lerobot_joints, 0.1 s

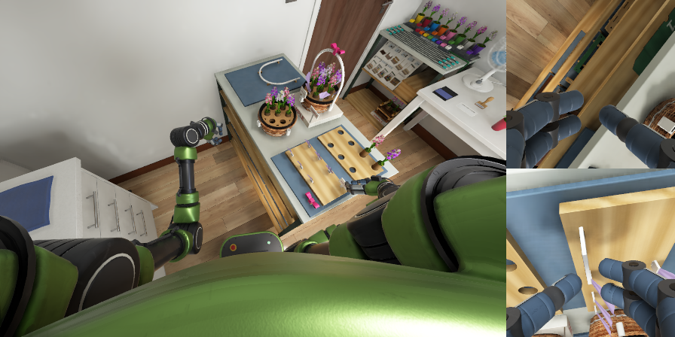R joints 68 -15 131 24 -76 -163, 310 -473 110, 48 25 -84, -35 93 8, 14, tips 0 -16 145, 12 15 147, -12 15 147. L joints -5 8 111 31 -62 151, 612 91 152, 33 -24 -91, 74 -53 41, 13, tips 0 16 145, 12 -14 146, -12 -15 146. Torso joints 658. Base. Camera 95 -8 804, 45 -6 -89, -13 -99 0
{"right_j1.pos": 68.2, "right_j2.pos": -15.5, "right_j3.pos": 131.3, "right_j4.pos": 24.3, "right_j5.pos": -76.3, "right_j6.pos": -162.9, "right_grip.pos": 11, "right_thumb_x.pos": 0.0, "right_thumb_y.pos": -16.1, "right_thumb_z.pos": 145.4, "right_index_x.pos": 11.5, "right_index_y.pos": 15.3, "right_index_z.pos": 146.8, "right_middle_x.pos": -11.5, "right_middle_y.pos": 15.3, "right_middle_z.pos": 146.5, "left_j1.pos": -5.5, "left_j2.pos": 7.6, "left_j3.pos": 111.4, "left_j4.pos": 30.8, "left_j5.pos": -61.7, "left_j6.pos": 150.5, "left_grip.pos": 11, "left_thumb_x.pos": 0.0, "left_thumb_y.pos": 15.8, "left_thumb_z.pos": 145.3, "left_index_x.pos": 11.5, "left_index_y.pos": -14.5, "left_index_z.pos": 146.3, "left_middle_x.pos": -11.5, "left_middle_y.pos": -14.7, "left_middle_z.pos": 146.2, "t1.pos": 658.4, "forward.pos": 0.0, "left.pos": 0.0, "turn_left.pos": 0.0}

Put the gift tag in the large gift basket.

{"right_j1.pos": 68.5, "right_j2.pos": -16.0, "right_j3.pos": 131.5, "right_j4.pos": 23.9, "right_j5.pos": -75.9, "right_j6.pos": -163.5, "right_grip.pos": 12, "right_thumb_x.pos": 0.0, "right_thumb_y.pos": -16.3, "right_thumb_z.pos": 145.4, "right_index_x.pos": 11.5, "right_index_y.pos": 16.0, "right_index_z.pos": 146.3, "right_middle_x.pos": -11.5, "right_middle_y.pos": 15.0, "right_middle_z.pos": 146.5, "left_j1.pos": -5.5, "left_j2.pos": 7.6, "left_j3.pos": 111.4, "left_j4.pos": 30.7, "left_j5.pos": -61.7, "left_j6.pos": 150.6, "left_grip.pos": 11, "left_thumb_x.pos": 0.0, "left_thumb_y.pos": 16.4, "left_thumb_z.pos": 145.3, "left_index_x.pos": 11.5, "left_index_y.pos": -14.8, "left_index_z.pos": 146.4, "left_middle_x.pos": -11.5, "left_middle_y.pos": -15.1, "left_middle_z.pos": 146.4, "t1.pos": 658.4, "forward.pos": 0.2, "left.pos": 0.2, "turn_left.pos": 0.0}
